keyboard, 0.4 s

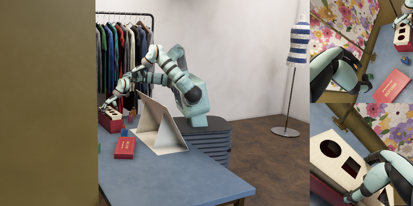R -271 605 1910, 0 100 -3, -89 -1 -46, 73, tips 12 -8 103, 18 79 105, 3 77 106. L -83 347 1623, 0 100 0, 99 0 -17, 11, tips 15 -23 90, 14 -56 92, 5 -36 62. Base. Camera 707, 1 27 96, 100 -3 0

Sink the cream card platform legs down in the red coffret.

R> z6 thumb 0 -10 -1 index 0 11 0 middle 0 6 0
